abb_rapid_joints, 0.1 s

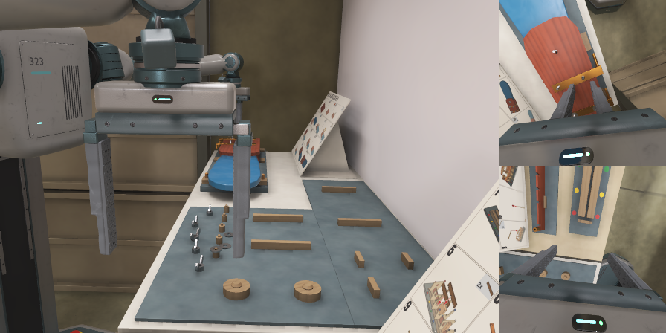R joints 100 55 -93 87 -85 95 -73, 642 -418 177, 0 0 -100, -96 -28 0, 128. L joints 103 109 -95 105 87 -98 -92, 300 714 112, 0 1 -100, -100 -2 0, 38. Torso joints 646. Base. Camera 837 -777 360, -29 93 -24, 95 30 2
T_ROB_R: MoveAbsJ [100.3,55.0,-93.2,87.5,-84.6,95.3,-73.4], vmax, fine, tool0;
T_ROB_R: g_MoveTo 127.8;
T_ROB_L: MoveAbsJ [102.7,108.7,-95.3,105.0,87.0,-97.5,-92.3], vmax, fine, tool0;
T_ROB_L: g_MoveTo 38.5;
Set_torso [645.6];
Set_base [0.0,0.0,0.0];

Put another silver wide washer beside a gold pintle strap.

T_ROB_R: MoveAbsJ [100.4,55.0,-93.1,87.4,-84.5,95.4,-73.4], vmax, fine, tool0;
T_ROB_L: MoveAbsJ [101.9,105.6,-96.6,115.1,88.9,-95.7,-74.4], vmax, fine, tool0;
Set_torso [644.0];
Set_base [-0.1,0.0,0.0];
